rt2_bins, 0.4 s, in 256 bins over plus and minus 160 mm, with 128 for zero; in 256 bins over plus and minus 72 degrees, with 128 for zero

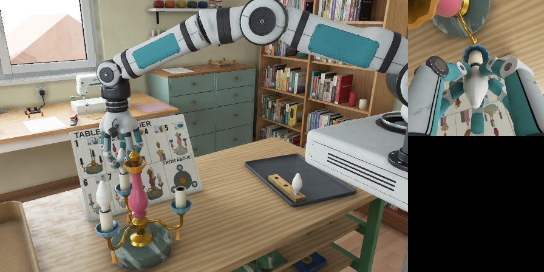R 560 525 234, 0 0 -100, 98 22 0, 32, tips 0 -25 147, 22 -9 147, 16 17 147, -12 21 147, -24 -5 146. Base. Camera -332 748 628, 82 -46 -34, -49 -87 -1

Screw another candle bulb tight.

0 128 128 128 128 128 128 186 128 125 128 133 127 128 131 134 127 125 131 128 125 126 128 128 128 128
